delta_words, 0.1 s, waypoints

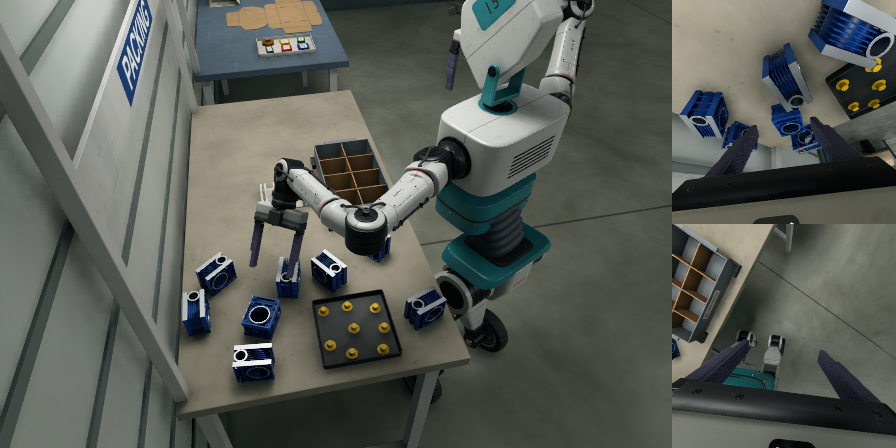R 409 710 1397, 0 100 0, 81 0 58, 128. L -182 920 779, -22 81 -54, 92 -1 -38, 97. Base. Camera 1038, -1 70 72, 100 1 0

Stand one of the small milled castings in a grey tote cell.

R right 1 L left 7 down 12 near 27 tipnear 1 ccw 6 tipleft 1 B500500500
